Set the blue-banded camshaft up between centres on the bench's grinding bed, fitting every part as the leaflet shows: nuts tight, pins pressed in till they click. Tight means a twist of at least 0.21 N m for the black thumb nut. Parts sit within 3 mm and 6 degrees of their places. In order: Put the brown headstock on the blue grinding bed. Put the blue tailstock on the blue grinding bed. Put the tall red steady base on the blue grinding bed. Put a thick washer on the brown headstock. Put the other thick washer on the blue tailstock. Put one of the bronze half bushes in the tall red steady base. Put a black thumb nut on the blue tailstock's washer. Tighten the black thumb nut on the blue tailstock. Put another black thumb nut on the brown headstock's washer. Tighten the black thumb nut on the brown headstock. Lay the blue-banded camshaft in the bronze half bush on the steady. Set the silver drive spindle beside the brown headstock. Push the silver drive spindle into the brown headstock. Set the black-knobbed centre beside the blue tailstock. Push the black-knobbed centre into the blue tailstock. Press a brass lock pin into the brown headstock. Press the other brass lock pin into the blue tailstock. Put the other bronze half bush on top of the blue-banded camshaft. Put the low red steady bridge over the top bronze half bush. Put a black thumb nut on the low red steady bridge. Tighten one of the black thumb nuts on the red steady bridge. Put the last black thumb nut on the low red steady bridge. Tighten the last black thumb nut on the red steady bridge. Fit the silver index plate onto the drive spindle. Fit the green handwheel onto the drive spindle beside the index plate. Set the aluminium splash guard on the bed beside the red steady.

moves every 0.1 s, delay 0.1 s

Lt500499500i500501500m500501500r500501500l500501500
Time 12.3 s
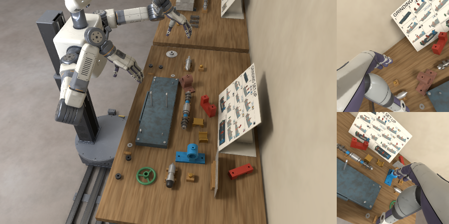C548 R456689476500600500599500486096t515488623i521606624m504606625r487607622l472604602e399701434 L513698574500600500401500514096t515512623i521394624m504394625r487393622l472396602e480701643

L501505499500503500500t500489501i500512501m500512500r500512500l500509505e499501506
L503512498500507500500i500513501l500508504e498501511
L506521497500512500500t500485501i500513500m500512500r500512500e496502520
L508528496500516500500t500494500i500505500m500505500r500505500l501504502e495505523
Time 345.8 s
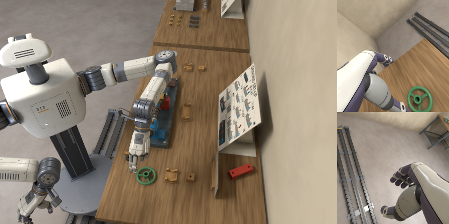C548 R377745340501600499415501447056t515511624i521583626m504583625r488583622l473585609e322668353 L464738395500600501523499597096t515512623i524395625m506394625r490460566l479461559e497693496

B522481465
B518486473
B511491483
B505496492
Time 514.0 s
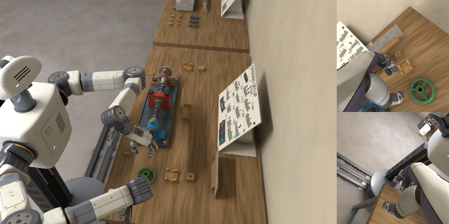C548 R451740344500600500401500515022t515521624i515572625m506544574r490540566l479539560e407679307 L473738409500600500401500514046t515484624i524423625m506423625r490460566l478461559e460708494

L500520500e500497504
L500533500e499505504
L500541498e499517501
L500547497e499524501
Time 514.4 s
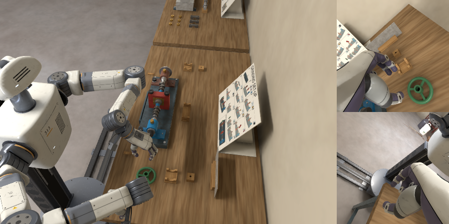C548 R451740344500600500401500515022t515521624i515572625m506544574r490540566l479539560e408678307 L473746409500600500401500514046t515484624i524423625m506423625r490460566l478461559e460710495

L500549497e498527499
L500545498e498523500
L499540499
L499532499
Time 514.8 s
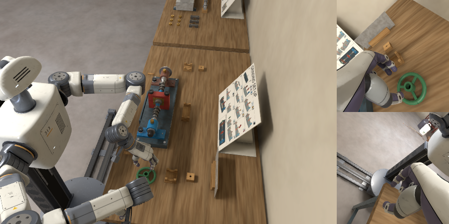C548 R451740344500600500401500515022t515521624i515572625m506544574r490540566l479539560e407679307 L473765408500600500401500514046t515484624i524423625m506423625r490460566l478461559e459719495

L499522499
L500512500
hold
hold
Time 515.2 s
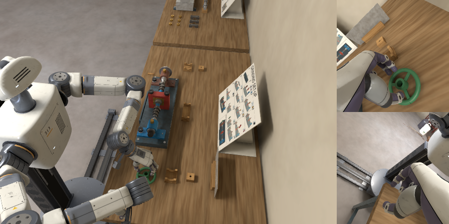C548 R451740344500600500401500515022t515521624i515572625m506544574r490540566l479539560e407679307 L473773408500600500401500514046t515484624i524423625m506423625r490460566l478461559e459723495

hold
L500507500
L501515501
L500520501
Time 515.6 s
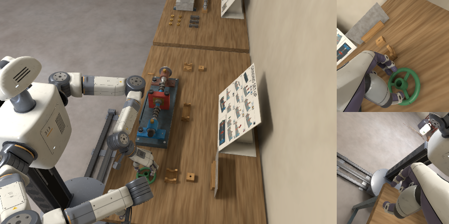C548 R451740344500600500401500515022t515521624i515572625m506544574r490540566l479539560e407679307 L473775408500600500401500514046t515484624i524423625m506423625r490460566l478461559e458725495

L500517501
L499511500
hold
hold
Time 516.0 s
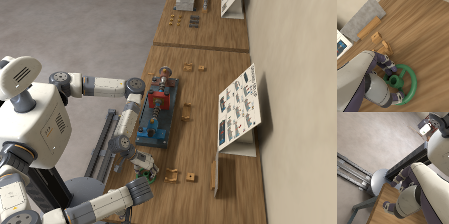C548 R451740344500600500401500515022t515521624i515572625m506544574r490540566l479539560e407679307 L473780408500600500401500514046t514484624i524423625m506423625r490460566l478461559e458727495

hold
L500500500t501495500i500505500m500505500
hold
Lt500495500i500505500m500505500
Lt500495500i500505500m500505500
Lt500496500i500505500m500505500
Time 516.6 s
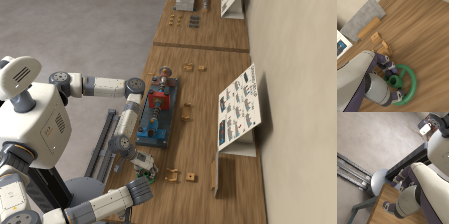C548 R451740344500600500401500515022t515521624i515572625m506544574r490540566l479539560e407679307 L473780408500600500401500514036t515479624i524428625m506428625r490460566l478461559e458727495

Lt500496500i500505500m500505500
Lt500495500i500505500m500505500
Lt500495500i500505500m500505500
Lt500495500i500505500m500501500
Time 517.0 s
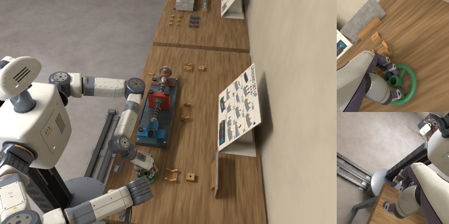C548 R451740344500600500401500515022t515521624i515572625m506544574r490540566l479539560e407679307 L473780408500600500401500514025t515474625i524434625m506434626r490460566l478461559e458727495

Lt500499500i500501500m500501500
Lt500492498i499503499m500505498r500500499
Lt501484495i498507497m500509496r500500497l501500497
hold
Lt501485496i499507498m499509497r500500497
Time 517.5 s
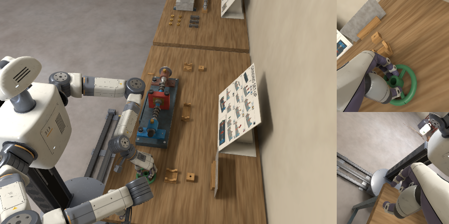C548 R451740344500600500401500515022t515521624i515572625m506544574r490540566l479539560e407679307 L473780408500600500401500514020t515472624i523437625m507435625r490460563l479461557e458727495

Lr500500497l501500498
Ll500500498
Lr500500497l500500498
Lr500500497l500500498
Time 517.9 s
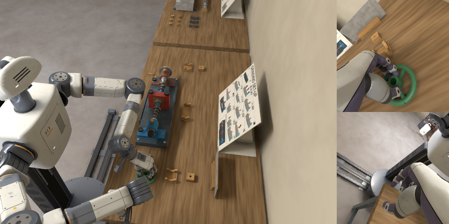C548 R451740344500600500401500515022t515521624i515572625m506544574r490540566l479539560e407679307 L473780408500600500401500514020t515472624i524437625m506436625r491460560l479460555e458727495

hold
L500498500r500499498l500499498
L500488500e502491500
L500475501e503484501
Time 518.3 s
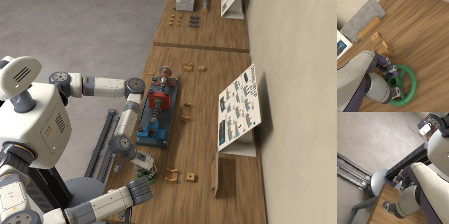C548 R451740344500600500401500515022t515521624i515572625m506544574r490540566l479539560e407679307 L473779408500600500401500514020t515472624i524437625m506436625r491459558l479460552e458726495

L501460504t501484495i499507498r499499499l500499499e504476505
L501452508500501500500
L502448516500502500500t501482495i499508498m500510496r499499499l500499499
L503449524501503500500t501480494i498509498m500511496r500499499
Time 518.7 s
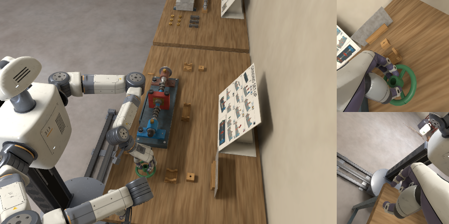C548 R451740344500600500401500515022t515521624i515572625m506544574r490540566l479539560e407679307 L473762411500600500401500515020t515471624i524437625m506435626r490459557l478459551e459717498

L504455533501504500500t501479493i498509497m500512495
L506461540500505500500r500498499e488479545
L507470547500506501500e482483553
L507476552500507501500
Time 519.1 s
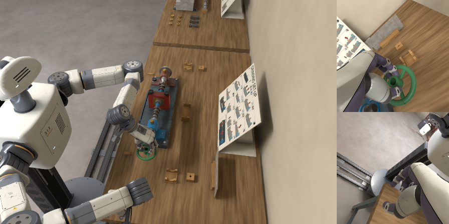C548 R451740344500600500401500515022t515521624i515572625m506544574r490540566l479539560e407679307 L475746426500600500402500522019t515471624i524438625m506435626r490457556l478458551e455709515

L507481555500507501500
L507483556500507500500
L507485557500507500500
L507486556500507500500
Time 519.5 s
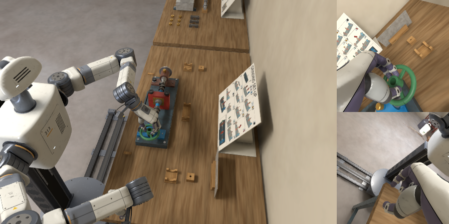C548 R451740344500600500401500515022t515521624i515572625m506544574r490540566l479539560e407679307 L478739448500600500405500531019t515471624i524438625m506435626r490457556l478458551e442707537

L508485557500507500500e454495545
L507485556500507500500
L507485557500507500500
L507486556500507500500
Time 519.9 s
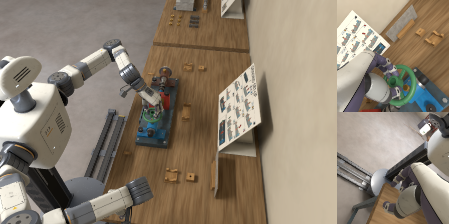C548 R451740344500600500401500515022t515521624i515572625m506544574r490540566l479539560e407679307 L481734470500600500408500540019t515471624i524438625m506435626r490457556l478458551e424706553

L507491553500506500500
L507498547500506500500
L505508532
L502515515501502500500
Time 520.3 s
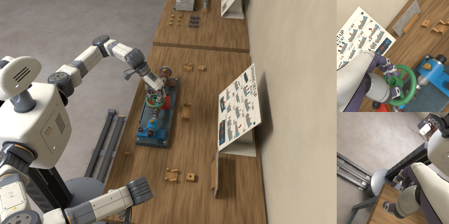C548 R451740344500600500401500515022t515521624i515572625m506544574r490540566l479539560e407679307 L483733488500600500412500547019t515471624i524438625m506435626r490457556l478458551e410707560

L501513504
L500506501
L500500500
hold
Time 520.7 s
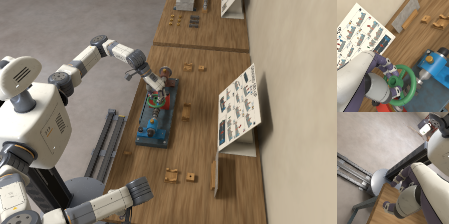C548 R451740344500600500401500515022t515521624i515572625m506544574r490540566l479539560e407679307 L483736489500600501412500547019t515471624i524438625m506435626r490457556l478458551e409707561

hold
B500503500
B500509500
Lt500480494 B500519500
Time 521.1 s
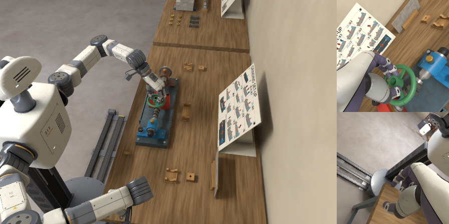C548 R451741345500600500401500515022t515521624i515572625m506544574r490540566l479539560e408679308 L484736490500600501412500547019t515471624i524438625m506435626r490457556l478458551e409707562

B500529500
B500540500
B500548500
B500555500
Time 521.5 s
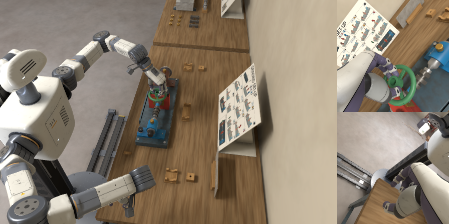C548 R453740360500600500401500515022t515521624i515572625m506544574r490540566l479539560e410679323 L486736505500600501412500547019t514471624i523438625m506435626r490457556l478458551e411707577

B500562500
B500567500
B500570500
B500572500
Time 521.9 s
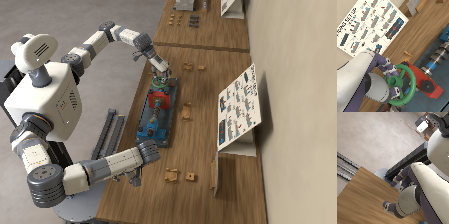C548 R457740387500600500401500515022t515521624i515572625m506544574r490540566l479539560e414679349 L490736532500600501412500547019t514471624i523438625m506435626r490457556l478458551e415707603

B500573500
B500573500
Lt502479493 B500570500
B499566500
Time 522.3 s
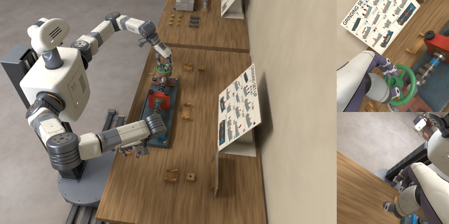C548 R461740416500600500401500515022t515521624i515572625m506544574r490540566l479539560e418679379 L494736561500600500412500547019t514471624i523438625m506435626r490457556l478458551e419707633

B499561500
B500553500
B501546500
B500537500
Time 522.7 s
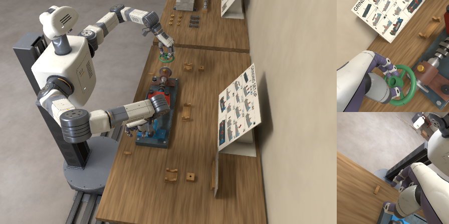C548 R464740439500600500401500515022t515521624i515572625m506544574r490540566l479539560e421679401 L497736584500600500412500547019t514471624i523438625m506435626r490457556l478458551e422707655

B500527500
B500517500
B500507500
hold
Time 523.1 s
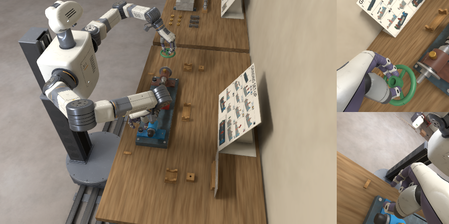C548 R466740447500600500401500515022t515521624i515572625m506544574r490540566l479539560e422679409 L498736592500600500412500547019t514471624i523438625m506435626r490457556l478458551e424707663

hold
hold
hold
hold
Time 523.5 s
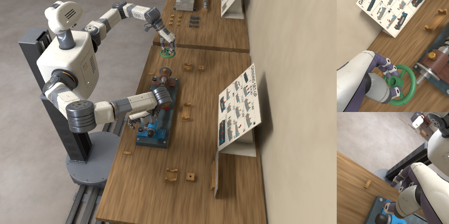C548 R465740446500600500401500515022t515521624i515572625m506544574r490540566l479539560e422679409 L498736591500600501412500547019t514471624i523438625m506435626r490457556l478458551e424707663

Lt503479493m500513494
Re500500500 Le502506499
Le503510498
Le503514497
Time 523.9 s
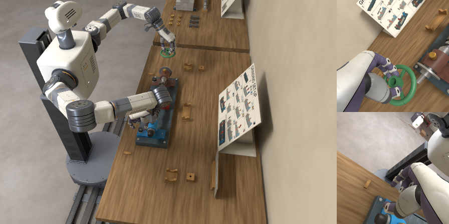C548 R465740446500600500401500515022t515521624i515572625m506544574r490540566l479539560e422679409 L498736591500600501412500547019t515471624i524438625m506436625r490457556l478458551e424709663

Le503513498
Le503514498
Le504515497
Le507517495
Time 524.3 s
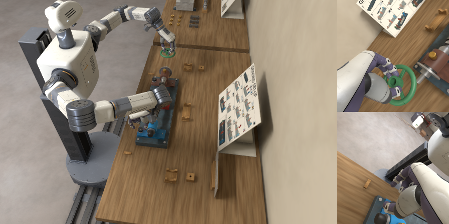C548 R465740446500600500401500515022t515521624i515572625m506544574r490540566l479539560e422678409 L498736591500600500412500547019t515471624i524438625m506436625r490457556l478458551e425715662

Le505518496
Le507521494
Le508522492
Le509525490
